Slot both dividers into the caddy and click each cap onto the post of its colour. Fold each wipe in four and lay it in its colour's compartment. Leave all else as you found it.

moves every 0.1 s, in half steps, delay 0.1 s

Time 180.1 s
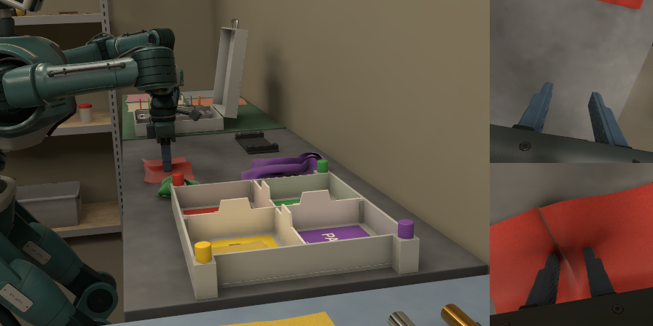C514 R445602624500600499519499402026e453529553 L439574685500600500402500481044e384529736

hold
R500506500502500499495
hold
hold
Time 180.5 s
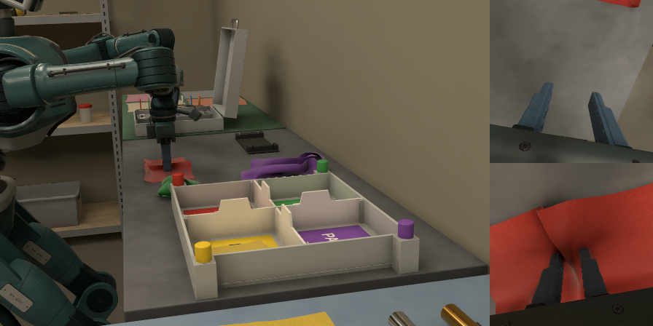C514 R445602624501600500519499402021e453529552 L439574685500600500402500481044e384529736

R498506501501500502500
R498506501501500502496
hold
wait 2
R500506500501500502496
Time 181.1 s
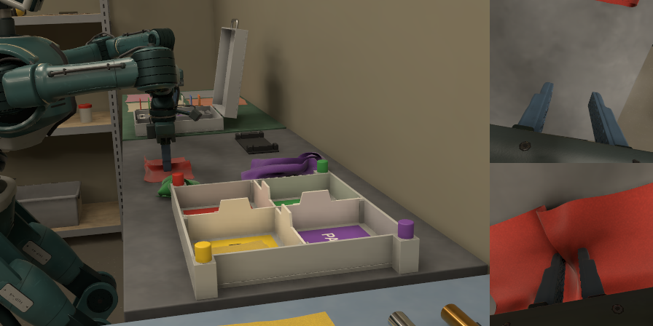C514 R445602624500600500519500402018e453529552 L439574685500600500402500481044e384529736

hold
hold
hold
R501506502502500499496
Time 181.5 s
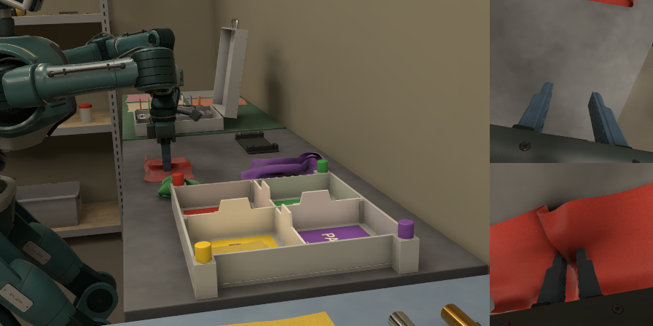C514 R445602624500600500519500402014e453529552 L439574685500600500402500481044e384529736

hold
hold
hold
R498506501500500500497
hold
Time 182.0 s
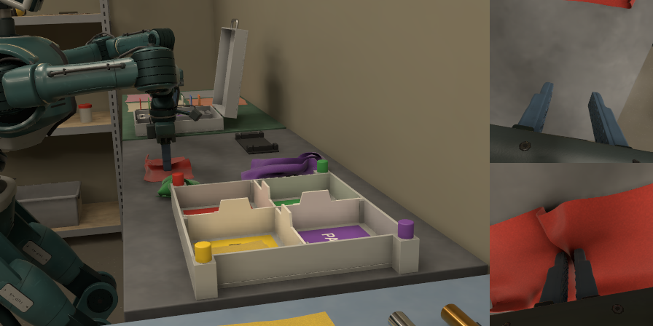C514 R445602624500600500519500402006e453529552 L439574685500600500402500481044e384529736

R500506500501500502504
R500506500501500502500
R500506500500500500495
hold
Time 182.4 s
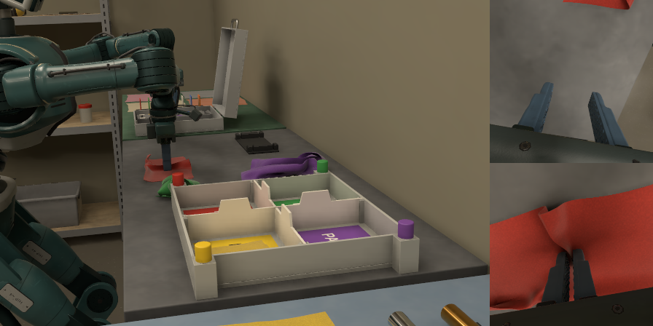C514 R445602625500600500519500402007e453529552 L439574685500600500402500481044e384529736

hold
hold
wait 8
R499496498
R499484498
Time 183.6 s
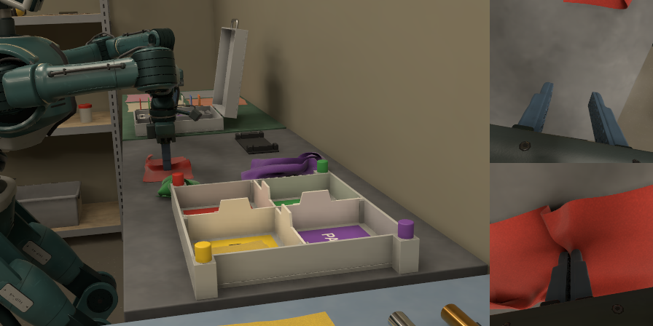C514 R445602624500600500519500402002e453529552 L439574685500600500402500481044e384529736

R500468500
R500458500
R500456500
R500454500
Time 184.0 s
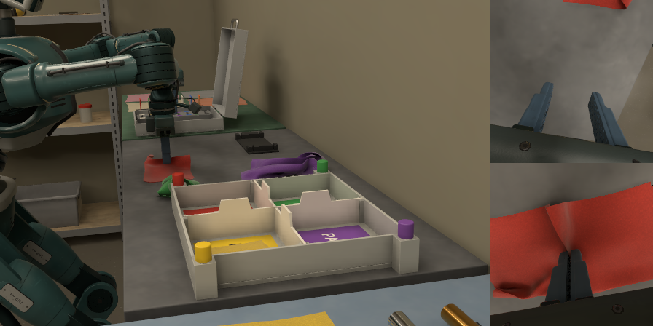C514 R445595624500600500519500402002e452525551 L439574685500600500402500481044e384529736

R499454498
R500456500e495472496
R502464499
R500474500
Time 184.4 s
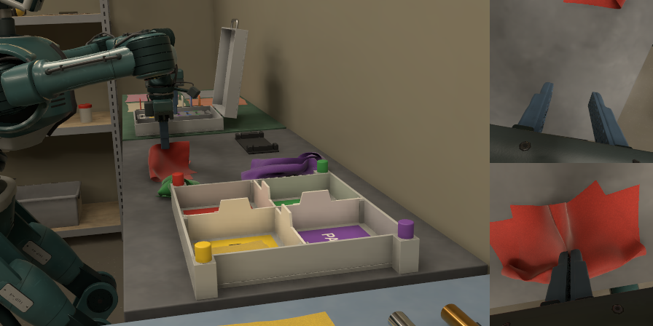C514 R445585624500600500519500402002e451520550 L439574685500600500402500481044e384529736

R500488500
hold
hold
hold
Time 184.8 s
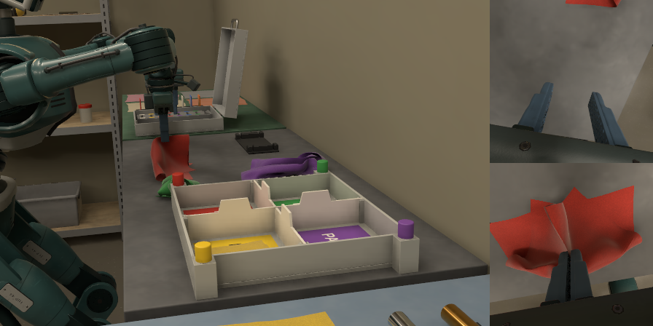C514 R445583624500600500519500402002e451519550 L439574685500600500402500481044e384529736

hold
R500510500
R500520500
R500530500
R500538500
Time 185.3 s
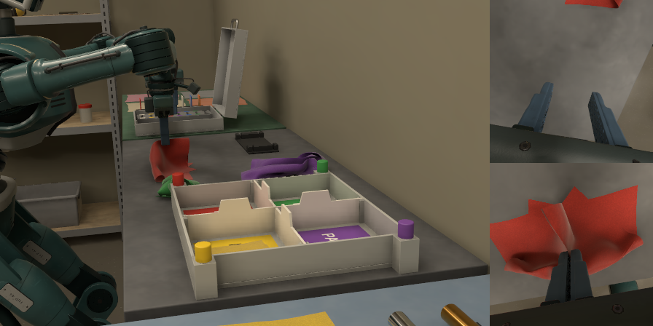C514 R445587624500600500519500402002e451521551 L439574685500600500402500481044e384529736

R500540500
R500542500
R500542500
R500540500
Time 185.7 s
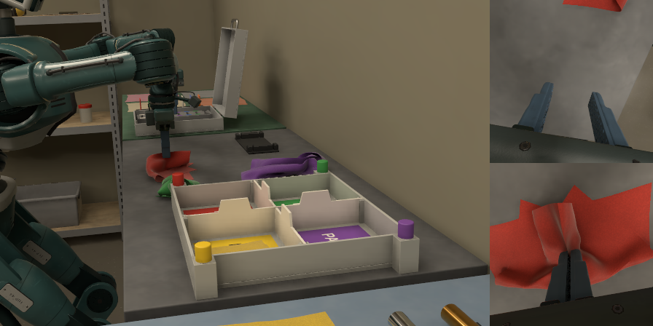C514 R445596624500600500519500402002e452526551 L439574685500600500402500481044e384529736

R500532500
R499524503
Re500502504
R500504500
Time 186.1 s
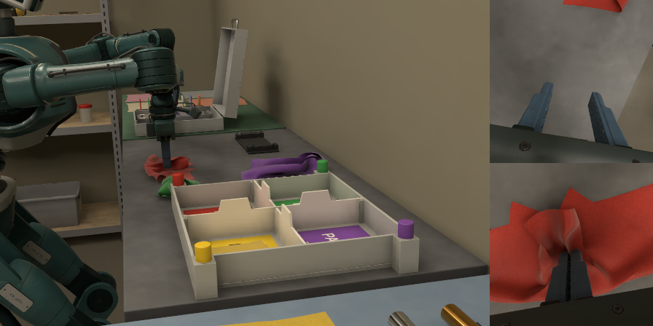C514 R445601624500600500519500402002e453529552 L439574685500600500402500481044e384529736

hold
hold
R500502500500500500518
R500504500500500500538
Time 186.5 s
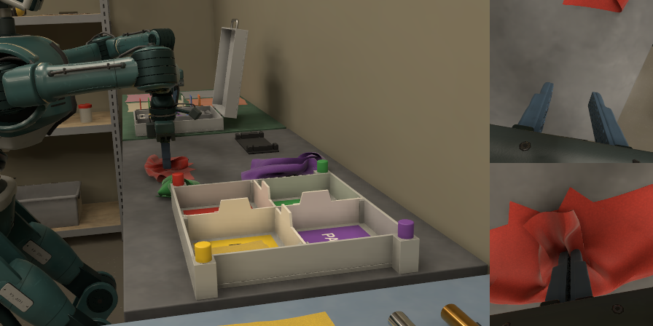C514 R445601624500600500519500402007e453529552 L439574685500600500402500481044e384529736

hold
hold
hold
hold
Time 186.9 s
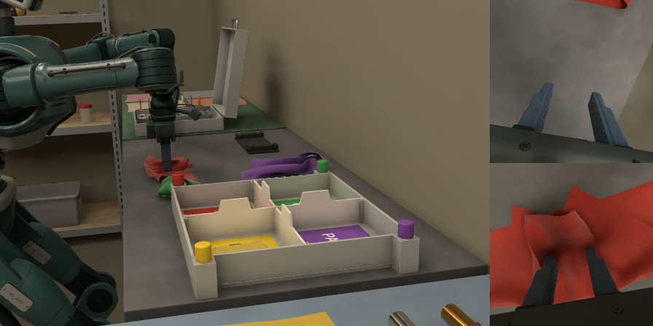C514 R445602624500600500519500402040e453529552 L439574685500600500402500481044e384529736

hold
R500500500500500500516
hold
hold
hold
